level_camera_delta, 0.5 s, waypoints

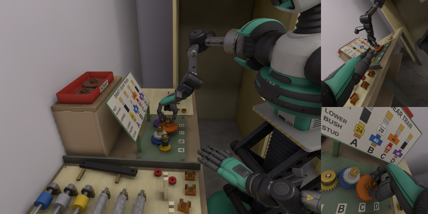R 17 470 767, 0 100 0, -89 0 46, 30, tips 15 24 124, 23 70 125, 7 70 125, -10 40 65, -22 39 57. L 178 497 445, -23 88 41, 46 47 -75, 30, tips 55 -104 74, 27 -144 97, 4 -153 102, -17 -145 98, -40 -122 85. Base. Camera 547, -2 47 88, 100 3 0

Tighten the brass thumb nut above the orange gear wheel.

R502500500500380499501t500500500i500500500m500500500r500500501l501500502 L500500500500500500499t500500499i501501500m500501500r500500500 B500500500
